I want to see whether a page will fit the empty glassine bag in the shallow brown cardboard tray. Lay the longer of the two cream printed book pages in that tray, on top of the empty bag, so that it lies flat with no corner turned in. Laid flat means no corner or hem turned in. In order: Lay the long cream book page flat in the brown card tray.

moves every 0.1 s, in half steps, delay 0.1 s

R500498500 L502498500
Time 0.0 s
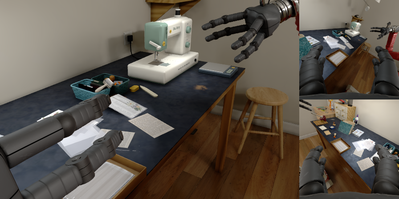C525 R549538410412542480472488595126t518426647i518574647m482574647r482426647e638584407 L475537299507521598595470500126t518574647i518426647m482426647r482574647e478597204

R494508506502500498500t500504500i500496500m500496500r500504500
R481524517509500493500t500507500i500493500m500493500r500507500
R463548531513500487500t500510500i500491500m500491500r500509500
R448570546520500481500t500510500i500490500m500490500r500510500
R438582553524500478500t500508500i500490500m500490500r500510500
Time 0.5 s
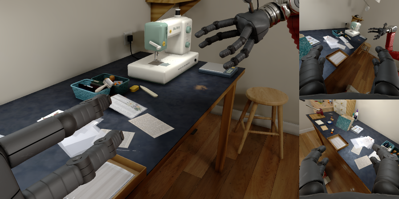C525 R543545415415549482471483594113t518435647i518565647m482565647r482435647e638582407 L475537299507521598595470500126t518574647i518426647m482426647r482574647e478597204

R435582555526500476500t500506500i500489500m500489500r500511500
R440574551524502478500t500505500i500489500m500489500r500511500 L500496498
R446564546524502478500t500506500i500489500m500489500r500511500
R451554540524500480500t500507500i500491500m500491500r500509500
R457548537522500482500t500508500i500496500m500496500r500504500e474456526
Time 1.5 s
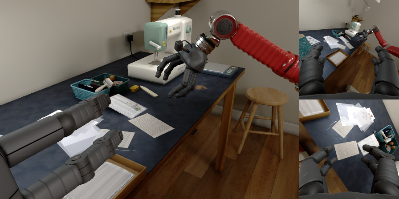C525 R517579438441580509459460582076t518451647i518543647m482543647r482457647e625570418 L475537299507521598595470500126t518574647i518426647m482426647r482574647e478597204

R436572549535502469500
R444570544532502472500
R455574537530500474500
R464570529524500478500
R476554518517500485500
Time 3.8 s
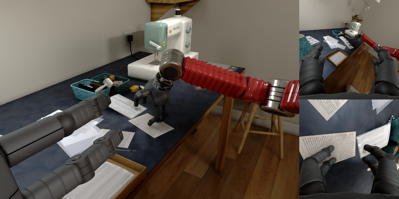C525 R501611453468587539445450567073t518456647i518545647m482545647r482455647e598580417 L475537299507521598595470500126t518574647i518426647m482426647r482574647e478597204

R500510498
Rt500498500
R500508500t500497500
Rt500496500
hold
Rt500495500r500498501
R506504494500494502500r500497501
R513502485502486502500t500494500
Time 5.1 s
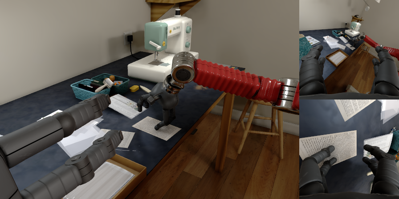C525 R506612447460586531432450554072t518456646i518545647m482545647r482457647e609579417 L475537299507521598595470500126t518574647i518426647m482426647r482574647e478597204

R535504463500466500500
R535504461500466500500t500494500
R533504462500466500500
R526504472500472500500
R520502479500482498500t500494500
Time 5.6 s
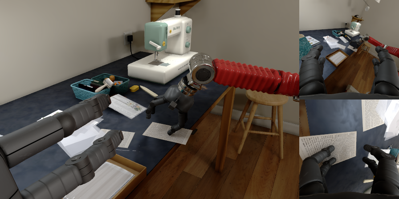C525 R514612437453586518420449531072t518456647i518545647m482545647r482455647e623572418 L475537299507521598595470500126t518574647i518426647m482426647r482574647e478597204

R511490489498492498500
R506478494498496500500
R502478498t500498500i500498500m500498500r500500499
Rt500508500i500491500m500491500r500510500
R500496500t500502500i500500499m500500499r500501500
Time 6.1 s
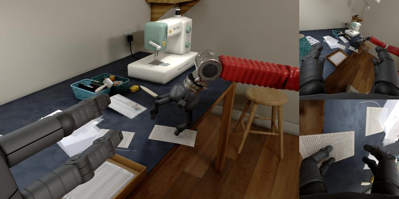C525 R517609434452587514417450525077t518451647i518544647m482544647r482453647e626569418 L475537299507521598595470500126t518574647i518426647m482426647r482574647e478597204

Rt500502500i500499500m500499500r500503500
Ri500504500m500504500r500498500
Rt500501500
R514498495504500506500t500503500i500496500m500496500r500503500
R539496489507500519500t500506500i500492500m500492500r500507500e575434494
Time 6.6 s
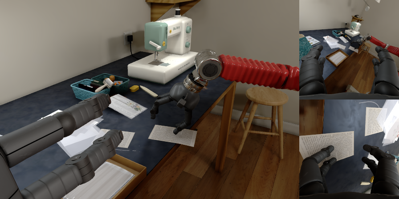C525 R517609434451586514417449524072t518455647i518543647m482543647r482456647e626569418 L475537299507521598595470500126t518574647i518426647m482426647r482574647e478597204

R557494486508500525500t500509500i500489500m500489500r500510500
R557492484510500527500t500510500i500488500m500488500r500512500
R550496482508500527500t500511500i500488500m500488500r500512500e551340488 Le502500500
R546496482506498525500t500511500i500488500m500488500r500512500e531362484
R541494485504498522500t500511500i500495500m500495500r500511500e526416480
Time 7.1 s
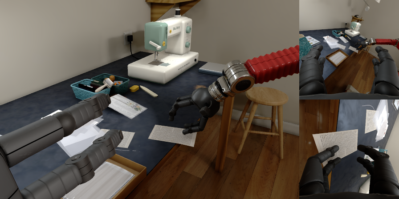C525 R529608431434573520430431520041t518469647i518527647m482527647r482471647e644540416 L475537299507521598595470500126t518574647i518426647m482426647r482574647e478597204

R539496487504500520500t500506500i500495500m500495500r500505500
R537498489505500518500t500505500i500497500m500497500r500504500
R535500489505500516500t500507498i500489497m500489497r500510497
R531504490505500516500t500501500i500499500m500499500r500501500
R527508492505500516500t500500501
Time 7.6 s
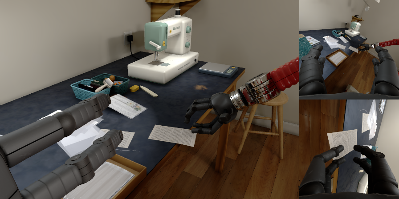C525 R538608428424561523442420517023t518480646i518519646m482519646r482481646e652528410 L475537299507521598595470499126t518574647i518426647m482426647r482574647e478597204

R525510494505500516500t500499500e529522482
R525510494505500516500e523522484
R521516494505500516500e521530486
R514524495505500516500e519538489
R512528495507500517500t500499501e511544493
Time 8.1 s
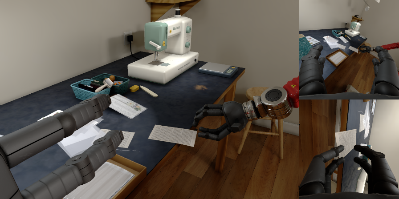C525 R544611427415546525456411513023t518481646i518520647m482520647r482480647e659534406 L475537299507521598595470500126t518574647i518426647m482426647r482574647e478597204

R510528495507500517500e504532500
R506532498506500521500e483528517
R496540500506498525500e453522536
R484532501504498520500
R472512504
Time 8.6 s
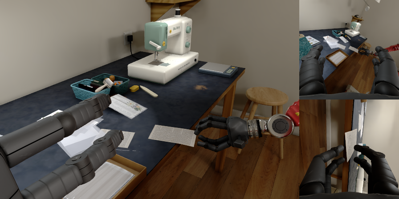C525 R544620427408528527473404508024t518480647i518520647m482520647r482480647e657542408 L475537299507521598595470500126t518574647i518426647m482426647r482574647e478597204

R467496507502500502500
R471492508
R481494507
hold
R500496500
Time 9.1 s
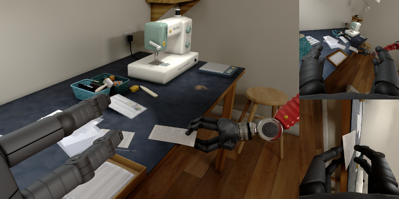C525 R538620428407526527475403507024t518480647i518520647m482520647r482480647e649545413 L475537299507521598595470500126t518574647i518426647m482426647r482574647e478597204

hold
Rt500501500
Rt500505500i500496500m500496500r500504500
Rt500506500i500495500m500495500r500505500
Rt500506500i500495500m500495500r500505500
Rt500506500i500495500m500495500r500505500
Rt500506500i500495500m500495500r500505500
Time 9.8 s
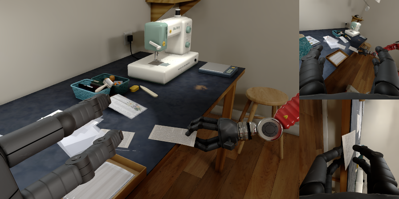C525 R538620428407526527475403507014t518486647i518516647m482516647r482484647e649545413 L475537299507521598595470500126t518574647i518426647m482426647r482574647e478597204

Rt500506500i500495500m500495500r500505500
Rt500506500i500495500m500495500r500505500
Rt500506500i500495500m500495500r500505500
R500494500t500506500i500495500m500495500r500505500
R500488500498500498500t500506499i500494499m500495500r500505500
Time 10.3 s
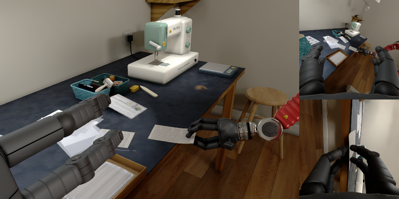C525 R538620428407526527475403507000t518494647i518510647m482509647r482491647e649545413 L475537299507521598595470500126t518574647i518426647m482426647r482574647e478597204

R500478500497500492500i500492499m500494500r500506500
R500466500497502488500t500504498i500496498m500493499r500507499
R496460502495502486500t500507497i500493497m500494497r500506497
R490458503495500486500i500493497m500493497r500507497
R486460503495498486500
